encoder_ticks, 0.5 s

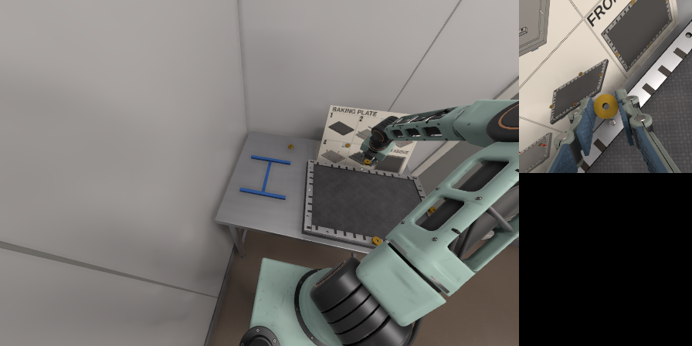R joints 45 51 39 95 -77 34 -106, 639 -238 105, 38 -27 -89, -57 -82 0, 29. Torso joints 435. Base. Head 12 52. Camera -6 151 714, 60 13 -79, 21 -98 0
2561,2628,2487,3133,1172,2435,844,29,435,0,0,2048,2185,2640

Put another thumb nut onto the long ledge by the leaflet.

2554,2603,2470,3185,1141,2414,902,0,435,0,0,2048,2185,2640
